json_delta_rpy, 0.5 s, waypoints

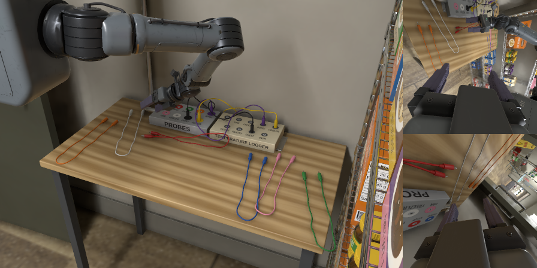R 473 -126 130, 4 81 -59, -76 41 50, 61. L 351 144 373, 3 -73 -68, -32 -65 69, 94. Base. Camera -647 -811 844, 77 33 -54, 39 -92 0

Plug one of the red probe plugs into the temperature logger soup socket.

{"right": {"position": {"x": -15.9, "y": 1.8, "z": -58.7}, "rotation": {"roll": -1.1, "pitch": -28.4, "yaw": 38.5}, "grip": 0.68}, "left": {"position": {"x": -0.2, "y": 0.1, "z": -0.2}}, "base": {"forward": -0.2, "left": 0.4, "turn_left": 0.0}}
